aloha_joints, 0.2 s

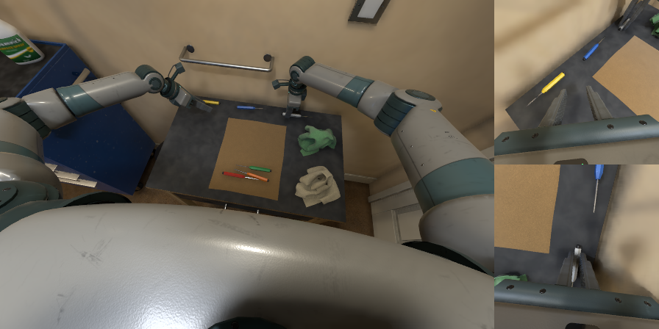R joints 67 16 -87 64 67 -73 -39, 722 -94 774, 10 0 -99, 99 1 10, 15. L joints 52 57 -72 97 77 -43 -3, 653 282 837, 37 -45 -81, -64 -76 13, 46. Torso joints 769. Base. Camera 116 11 1471, 41 6 -91, 15 -99 0
[0.909, 0.993, -1.263, 1.699, 1.341, -0.751, -0.047, 0.36, 1.167, 0.275, -1.527, 1.118, 1.163, -1.276, -0.689, 0.11, 0.769, 0.000, 0.000, 0.000]

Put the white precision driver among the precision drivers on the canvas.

[0.882, 0.977, -1.226, 1.548, 1.583, -0.676, -0.515, 0.36, 1.167, 0.275, -1.527, 1.117, 1.162, -1.275, -0.689, 0.07, 0.769, 0.000, 0.000, 0.000]
